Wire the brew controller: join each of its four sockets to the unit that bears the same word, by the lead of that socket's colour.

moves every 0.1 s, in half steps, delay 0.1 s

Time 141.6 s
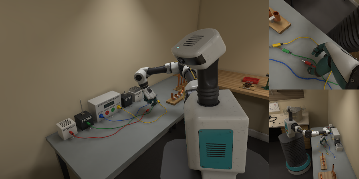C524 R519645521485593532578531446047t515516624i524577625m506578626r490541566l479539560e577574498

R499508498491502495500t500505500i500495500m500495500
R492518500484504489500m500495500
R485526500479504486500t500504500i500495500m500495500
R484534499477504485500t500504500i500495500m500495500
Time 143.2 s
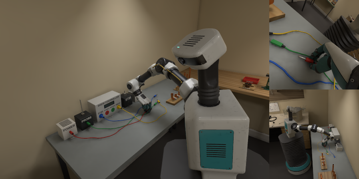C524 R515662520505600503578498438012t515531625i525556627m506559625r490541566l479539560e542571494

R502500499t502517495i497490496m499490497r500500497
Rt502517495l501500497
Rm499493497r500500497
Ri498489496m500493497r500500497l501501497
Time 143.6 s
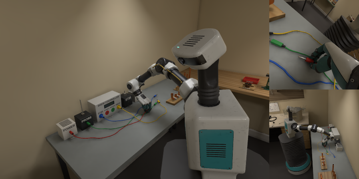C524 R515662520505600503578498438008t514533624i524556626m506556625r490541563l479539557e542571494

hold
Rr500500497l500500498
Rt502517494m500492497l500500498
R503492497502496501500
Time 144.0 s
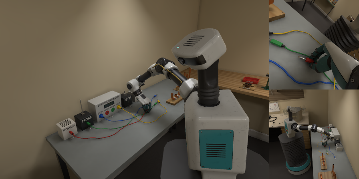C524 R515662520505600503578498438008t514533625i525555626m506555625r490540560l479540554e542571494

R500472494503484503500r500501498l500501498
R497448489508472507500
R497430482518460511500
R497430480525450514500r500501499l500501499
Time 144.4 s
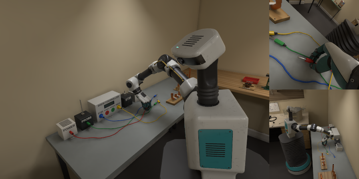C524 R514656519501600508586503449007t514532624i525555626m507555625r490541557l479541552e546566494

R495442482526444512500
R492458483523442507500
R488472484521440500500r499501499
R484480483520440497500
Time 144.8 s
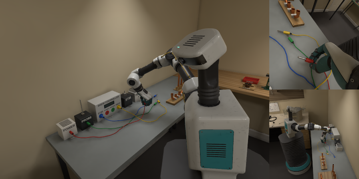C524 R512645517487597522598516488007t514532624i525555626m507555625r490542557l478542551e557557493

R482486482521440493500
R478492481519440493500
R476498483520440489500
R477504485517446490500
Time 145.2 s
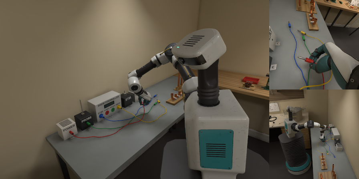C524 R507644514480594528594510532007t514532624i525555626m507555625r490543556l478542551e555550490

R480506490512460493500
R488506492507476496500
hold
hold
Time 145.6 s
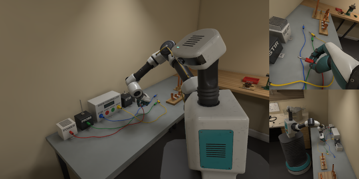C524 R504645512478593531583502555007t514532624i525555626m507555625r490543556l478542551e548546486

R501496498500500500500
hold
R501496498
B500500508
B500500523
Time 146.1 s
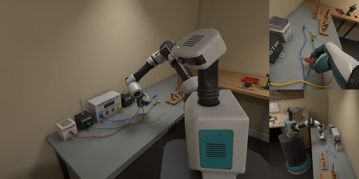C524 R504645512478593531583502555007t514532624i525555626m507555625r490543556l478542551e547546486

B500499541
B499499554
B499499563
B499500564
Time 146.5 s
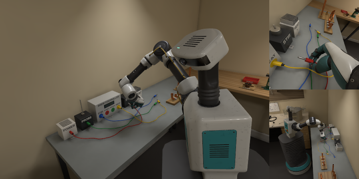C524 R489645505475593528577502564007t514532624i525555626m507555625r490543556l478542551e535546483

B500499558
B500499546
B500500529
hold
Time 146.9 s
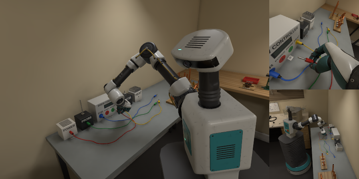C524 R467645490470593524565501576007t514532624i525555626m507555625r490543556l478542551e517546476

hold
hold
hold
hold
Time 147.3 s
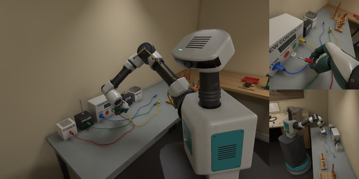C524 R466645488470593523564502577007t514532624i525555626m507555625r490543556l478542551e515546475

hold
hold
R498502501488504499500
R491510508474510497500
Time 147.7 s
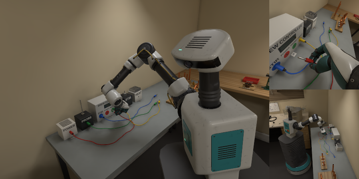C524 R465645488470593522564502577007t514532624i525555626m507555625r490543556l478542551e515546475

R485516515462516495500
R482522518454520493500
R477524521450520492500
R474524524453520491500
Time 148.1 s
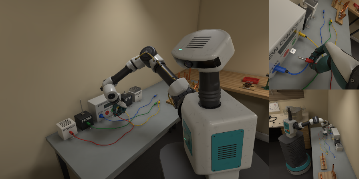C524 R462650491476597498573519566007t514532624i525555626m507555625r490543556l478542551e519552481

R472514523465514492500
R475508522476508495500
R480500517
R485498515
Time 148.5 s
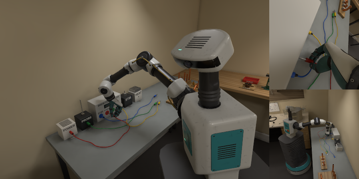C524 R457654495480595478579529553007t514532624i525555626m507555625r490543556l478542551e514558482

R486496513
R488496511
R491496510500502500500
R494496507
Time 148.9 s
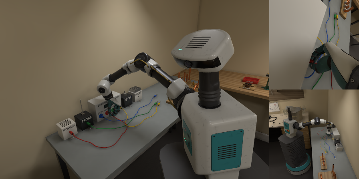C524 R454654498479595478579529553007t514532624i525555626m507555625r490543556l478542551e511560480

R497496503
hold
hold
hold
R494496507t503525491i496487495m498489495
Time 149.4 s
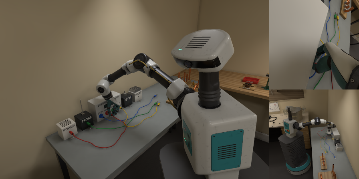C524 R453654499479595478580529553007t514532624i525555626m507555625r490543556l478542551e510560480

R485496515500498500500t504527490i496486494m498488494
R482496518i496485494
R480494519
R480496519t505527489i495485494
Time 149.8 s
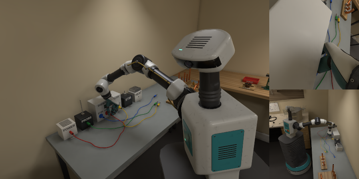C524 R450654501481595477580529553006t512533624i526554626m506555625r490543556l478542551e507561478

R477494521m500487493
R475494520
R473494521
R472496523
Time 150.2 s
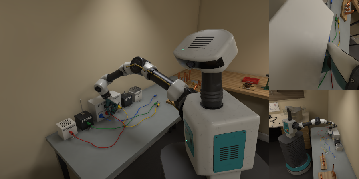C524 R449654503481595477580529553006t510534624i525554626m508556626r490543556l478542551e504564477

R481496515
R490496507
R498496499
R504496495
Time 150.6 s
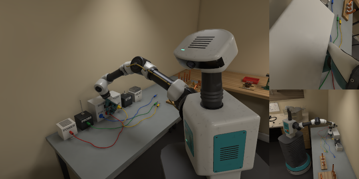C524 R448654503479595479579530553006t511534624i525554626m508555625r490543556l478542551e504564477

R507496492
hold
hold
hold
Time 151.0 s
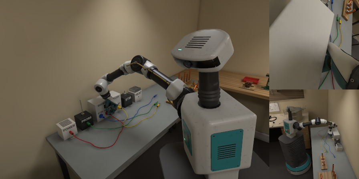C524 R448654503479595478579530553006t512533624i526554626m509555625r490543556l478542551e506562478

R506494495t502514496i497492497m498494497
Rt499500500i500499500m499500500
R506492495t500498500i500502500m500502500
R507488496t500496500i500504500m501504500
R514472496506506500500t501491499i500514499m501512499r500499502l500499501
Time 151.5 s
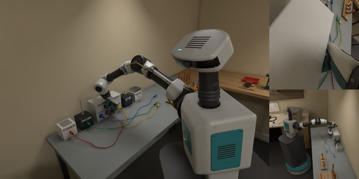C524 R449653503479595478579529553009t512532625i526556627m508556625r490543556l478542551e506562478

R521456492512514501500t502481500i500521499m500522500r501497503l500498504
R528448483522530502500t502487500i500519499m499518500r500498506l500499503
R534452476529546502500i498511499m498511500r500499504l501498504
R538464469526558503500t501499500m498503500r500500503l501498503
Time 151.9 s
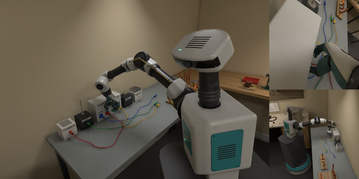C524 R452647501477597488584526547043t514517624i526575625m509575625r490540560l478540554e511557479

R540476468517562505500r500500502l501499503
R546488470510566509500r500500502
R549494468504568509500r500500502l500500502
R549504466499566512500r500500502
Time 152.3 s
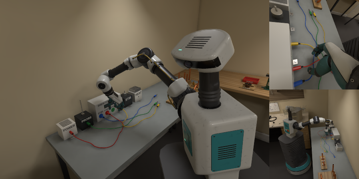C524 R460642496474596513596525511047t515516624i524578625m507578625r490540563l479539558e516553481

R547510466495562511500r500500502l500500501
R535512473495548511500
R522510481496532507500
R512504489497516503500
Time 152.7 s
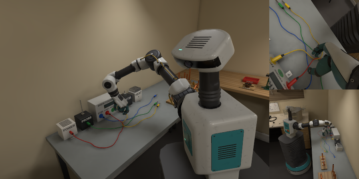C524 R469644491474594522590532471047t515516624i524578625m507578625r490540566l478538559e527559488

R506500495
hold
hold
hold
B499498497
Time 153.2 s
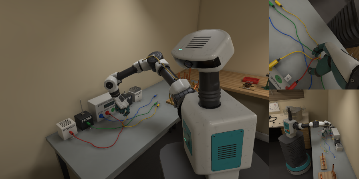C524 R470645490474594522587533464047t515516624i524578625m507578625r490540566l478539559e529561490

B495493489
B489486478
B483479468
B478473459
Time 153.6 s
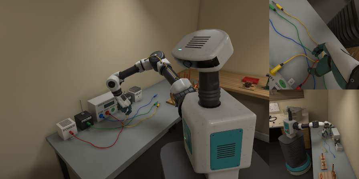C524 R475645495475594523586533462047t515516624i524578625m507578625r490540566l478539559e535562494

B475469452
B474468450
B474469451
B477472455
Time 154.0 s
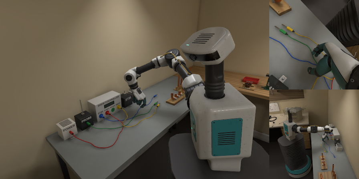C524 R503645520478594526580533450047t515516624i524578625m507578625r490540566l478539559e562562510

B480476461
B485481469
B490487481
hold
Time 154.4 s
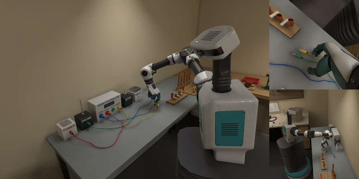C524 R530645537481594529574533441047t515516624i524578625m507578625r490540566l478539559e586561520

hold
hold
hold
hold
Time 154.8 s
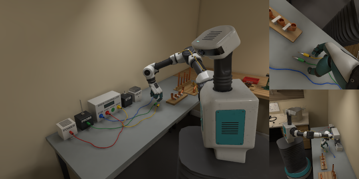C524 R532644538481594529573533440047t515516624i524578625m507578625r490540566l478539559e589561521

hold
hold
hold
R501498498499500498500t500501500i500499501m500499500
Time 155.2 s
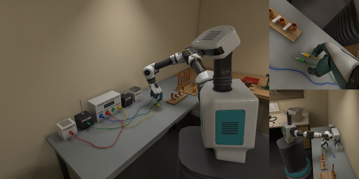C524 R533645539481594529573533440047t515516624i524578625m507578625r490540566l478539559e589561521

R499508510490500491500t500505500i500495501m500495500
R494522521480500482500
R490534528474500476500t500505500i500494500m500495500
R487540530470500473500i499497500m500499500
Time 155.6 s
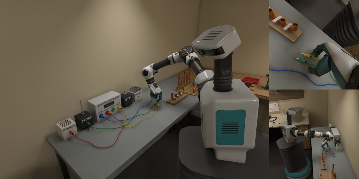C524 R532647541488597522575524438040t515519624i524575626m507574625r490540566l478539559e581560520

R489540524475500478500t500502500m500498500
R492538514484500485500t501507499i499495499m500496499r500500499
R498530506492500493500t500501500i500499500m500499500r500500501
R502524501497498497500
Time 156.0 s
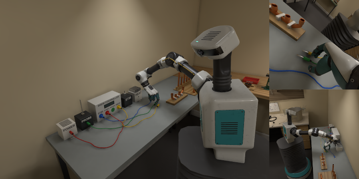C524 R530656545504600505577500436033t515523624i523571626m507571625r490540566l478539559e561568517

R502516499r500500501
R502512499500500500500i500501500
R505508497t500499500
R510502493
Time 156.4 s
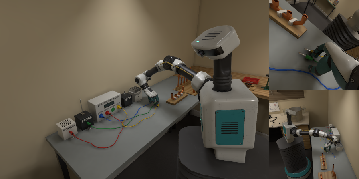C524 R530661546505600503577498436033t515523624i523571626m507571625r490540566l478539559e558572517

R513498489
R515498492
R514498496
hold
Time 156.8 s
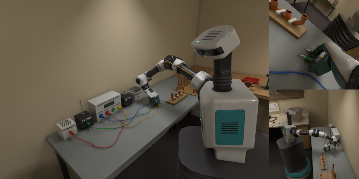C524 R532661545505600503577498436033t515522624i523571626m507570625r490540566l478539559e559571518

R505498497
Rm500502501
hold
Rt500505500i500495500m500497501
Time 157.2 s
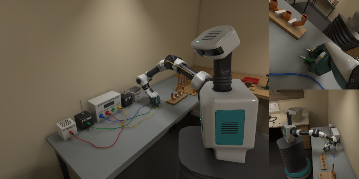C524 R532661545505600502577498436033t515522624i523571626m506570625r490540566l478539559e560571518

R505498497502500501500i500494500m500496501
R505500497t500505500i500494500m500496500
R504502499t500505500i500494500m500495500
R504506499t500504500i500494500m500495500
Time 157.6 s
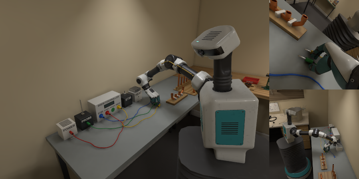C524 R533661544505600503577498436023t515527624i523565626m506565625r490540566l478539559e561571518

Rt500504500i500494500m500496501
Rt500504500i500494500m500497501
Rt500504500i500494500m500496501
Rt500505500m500495500
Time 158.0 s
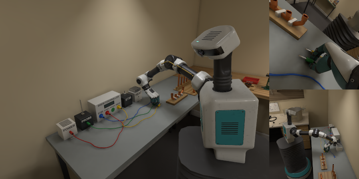C524 R533662545505600503577498436013t515531625i524558626m506559626r490540566l478539559e560571518

Rt500501499i500499499m500494499
Rt500501499m500494500
Rt500506499i500495499m500499500
Rt501513497i499492498m500498498r500501498l501501499
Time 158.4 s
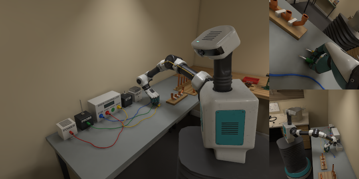C524 R533662545505600503577498436010t515530625i524557626m506554626r490540566l478539559e561571518

Rt501519495i498490497m500496497r500500497l501501497
Rt502520494m500494497r500500497
Ri498490496m499493497r500500497l501500497
R502492494502494501500r500500497
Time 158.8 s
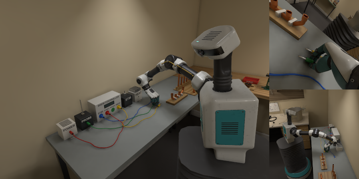C524 R533662545505600503577499436008t515532625i524556626m507554625r490540563l479540556e561571518

R500470492503482503500r500500497l500500498
R499446487508468507500
R505430483519458512500r500500497l500500498
R508432479525450515500
